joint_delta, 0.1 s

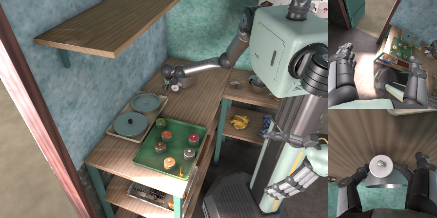R joints -1 30 1 83 17 -99 10, 375 -578 52, -29 -44 -85, 84 -54 -1, 52, tips 0 -38 145, 23 81 144, 0 31 146, -23 84 143. L joints 95 132 -65 133 -61 37 -168, 332 448 526, 66 -40 -64, -30 -92 27, 126, tips 0 76 145, 23 -74 147, 0 -74 147, -23 -74 147. Torso joints 912. Base. Camera 637 773 1026, -10 -75 -65, -99 16 -4

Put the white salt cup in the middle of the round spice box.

R491448611542499488441485t500509499i500499500m500489498r500503497 B500500500
